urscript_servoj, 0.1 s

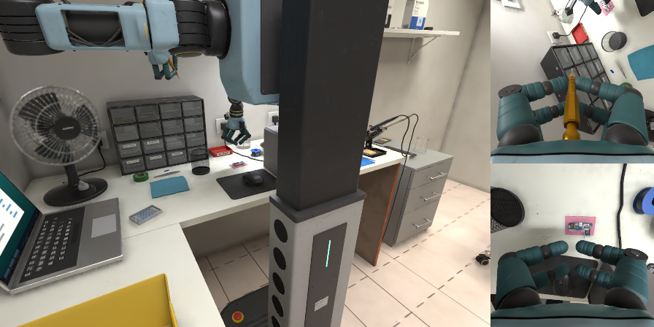R joints 41 17 -62 85 40 -90 137, 467 -47 858, 8 2 -100, 15 -99 -1, 8, tips 19 -12 109, 19 12 109, -19 12 109, -19 -12 109. L joints 83 84 -71 135 -93 56 -164, 459 200 1170, 55 -42 -72, -57 44 -69, 4, tips 19 10 109, 19 -11 109, -19 -5 108, -19 6 107. Torso joints 787. Base. Camera -504 394 1214, 82 -41 -39, -45 -89 -2
servoj([0.7231, 0.2909, -1.0850, 1.4847, 0.7034, -1.5667, 2.3853]) # right
rq_move(236) # right
set_thumb([0.019, -0.012, 0.109]) # right
set_index([0.019, 0.012, 0.109]) # right
set_middle([-0.019, 0.012, 0.109]) # right
set_ring([-0.019, -0.012, 0.109]) # right
servoj([1.4472, 1.4731, -1.2350, 2.3553, -1.6316, 0.9856, -2.8537]) # left
rq_move(245) # left
set_thumb([0.019, 0.010, 0.109]) # left
set_index([0.019, -0.011, 0.109]) # left
set_middle([-0.019, -0.005, 0.108]) # left
set_ring([-0.019, 0.006, 0.107]) # left
set_torso([0.787])
set_base([0.000, 0.000, 0.0000])

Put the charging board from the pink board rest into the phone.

servoj([0.7016, 0.2107, -1.0999, 1.2662, 0.6979, -1.4785, 2.3313]) # right
rq_move(237) # right
set_thumb([0.019, -0.013, 0.109]) # right
servoj([1.4468, 1.4735, -1.2351, 2.3547, -1.6302, 0.9843, -2.8556]) # left
rq_move(255) # left
set_thumb([0.019, 0.005, 0.106]) # left
set_index([0.020, -0.003, 0.104]) # left
set_middle([-0.019, 0.000, 0.104]) # left
set_ring([-0.019, 0.000, 0.104]) # left
set_base([0.000, 0.000, -0.0001])
